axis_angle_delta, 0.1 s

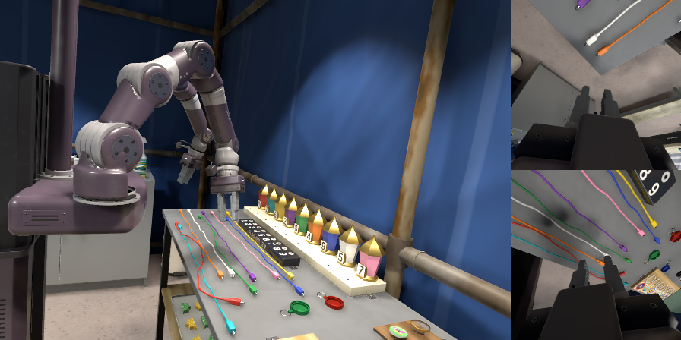R 387 -55 959, 3 -33 -94, 77 -59 23, 28. L 341 453 970, -28 19 -94, -73 -68 8, 23. Base. Camera 81 -902 1223, 40 91 -12, 91 -39 12

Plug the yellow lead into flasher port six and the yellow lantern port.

right position: 3.5 -3.0 -1.2; rotation: -0.39 0.20 0.90 13.9
left position: 5.0 -2.3 -1.6; rotation: 0.30 0.09 -0.95 12.6
base: 0.0 0.0 0.0
